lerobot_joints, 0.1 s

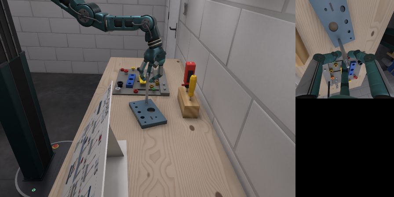R joints 16 51 42 -7 -69 -164, 619 -160 162, -22 13 -97, -83 50 25, 21, tips 0 -19 153, 16 9 152, -16 9 153. Torso joints 831. Base. Camera 566 -1008 547, 6 86 -51, 100 -4 4
{"j1.pos": 16.2, "j2.pos": 51.5, "j3.pos": 42.4, "j4.pos": -7.1, "j5.pos": -69.3, "j6.pos": -164.1, "grip.pos": 14, "thumb_x.pos": 0.0, "thumb_y.pos": -18.5, "thumb_z.pos": 152.6, "index_x.pos": 16.0, "index_y.pos": 9.3, "index_z.pos": 152.0, "middle_x.pos": -16.4, "middle_y.pos": 9.5, "middle_z.pos": 152.9, "t1.pos": 831.3, "forward.pos": 0.0, "left.pos": 0.0, "turn_left.pos": 0.0}

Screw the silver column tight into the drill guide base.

{"j1.pos": 16.2, "j2.pos": 51.4, "j3.pos": 42.6, "j4.pos": -7.1, "j5.pos": -69.5, "j6.pos": -163.9, "grip.pos": 12, "thumb_x.pos": 0.0, "thumb_y.pos": -15.5, "thumb_z.pos": 152.6, "index_x.pos": 14.1, "index_y.pos": 8.3, "index_z.pos": 153.0, "middle_x.pos": -13.4, "middle_y.pos": 7.5, "middle_z.pos": 152.9, "t1.pos": 831.3, "forward.pos": -0.2, "left.pos": 0.0, "turn_left.pos": 0.0}
